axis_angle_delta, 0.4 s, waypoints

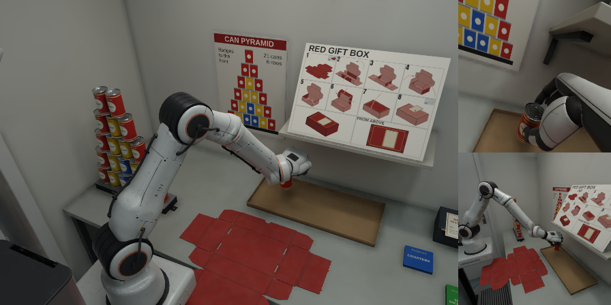R 731 -206 122, 37 21 -90, 90 -31 30, 29, tips 21 32 176, 22 101 178, 9 64 89, -14 60 80, -31 59 73. Base. Camera -332 -517 1011, 72 38 -58, 42 -90 -6

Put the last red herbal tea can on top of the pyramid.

position: -6.2 9.5 3.5; rotation: 0.09 0.05 0.99 7.5; gripper: 1.4; thumb: 0.4 3.2 -0.9; index: 0.3 -3.0 -0.8; middle: 0.0 0.1 0.0; ring: 0.0 0.0 0.0; little: 0.0 0.0 0.0
base: 0.0 0.0 0.0
